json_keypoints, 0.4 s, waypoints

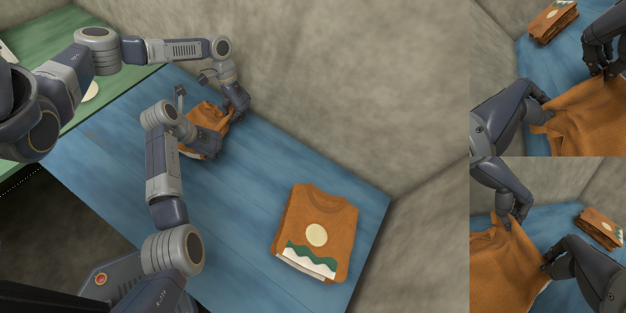R 437 274 842, 11 24 -96, 87 -49 -3, 0, tips 16 38 125, 22 52 126, 6 52 127, -13 48 122, -27 49 110. L 547 349 841, -14 4 -99, -52 85 11, 3, tips 15 -33 125, 21 -51 126, 5 -51 126, -13 -48 122, -28 -49 109. Base. Camera 244 -148 1531, 31 44 -84, 90 -43 11
{"right": {"points": [424.3, 244.2, 957.3, 428.4, 278.5, 841.9, 445.8, 268.6, 841.4], "thumb": [16.2, 37.6, 125.1], "index": [22.2, 51.6, 126.0], "middle": [6.4, 52.1, 126.5], "ring": [-12.9, 47.7, 122.2], "little": [-27.1, 48.5, 109.6]}, "left": {"points": [564.1, 343.9, 959.8, 541.3, 359.1, 842.4, 553.5, 339.4, 839.8], "thumb": [15.2, -33.0, 125.5], "index": [20.6, -51.2, 125.8], "middle": [5.1, -51.4, 126.3], "ring": [-13.1, -48.4, 122.4], "little": [-27.8, -49.0, 109.1]}, "base": [0.0, 0.0, 0.000]}

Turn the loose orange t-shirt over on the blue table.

{"right": {"points": [408.3, 272.6, 1084.9, 424.2, 284.1, 966.1, 441.4, 274.5, 969.2], "thumb": [19.4, 76.2, 105.1], "index": [19.2, 29.9, 115.8], "middle": [5.1, 39.5, 120.0], "ring": [-12.8, 47.6, 122.0], "little": [-27.0, 48.5, 109.5]}, "left": {"points": [545.8, 379.8, 1085.2, 539.6, 363.5, 966.0, 550.1, 346.8, 969.4], "thumb": [19.4, -72.6, 106.5], "index": [19.0, -28.9, 116.1], "middle": [5.0, -39.9, 120.1], "ring": [-12.8, -47.0, 121.8], "little": [-27.7, -49.4, 109.1]}}
